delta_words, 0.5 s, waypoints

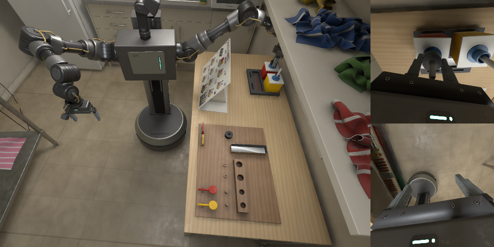R -502 795 542, 0 100 0, -100 0 -4, 110. L 633 803 1036, 0 100 0, -34 0 -94, 45. Base. Camera 949, 2 84 55, 100 -2 0

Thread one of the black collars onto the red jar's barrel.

R right 0 L right 1 cw 71 close 9 B500500500
